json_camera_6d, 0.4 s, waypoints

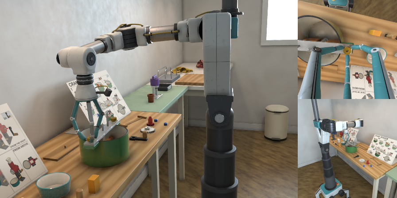R -215 142 1152, 4 97 24, -63 21 -75, 32, tips 0 -22 199, 19 11 199, -19 12 199. Base. Camera 542, -4 -97 -24
{"arm": {"position": [-0.215, 0.142, 1.152], "rotation": [0.775, 0.120, -0.621, -0.631, 0.211, -0.747], "gripper": 0.032, "thumb": [0.000, -0.022, 0.199], "index": [0.019, 0.011, 0.199], "middle": [-0.019, 0.012, 0.199]}, "base": [0.000, 0.000, 0.000]}

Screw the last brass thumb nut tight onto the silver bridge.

{"arm": {"position": [-0.215, 0.142, 1.152], "rotation": [0.771, 0.120, -0.625, -0.635, 0.210, -0.743], "gripper": 0.030, "thumb": [0.000, -0.022, 0.199], "index": [0.017, 0.010, 0.199], "middle": [-0.017, 0.011, 0.199]}, "base": [0.000, 0.000, 0.000]}
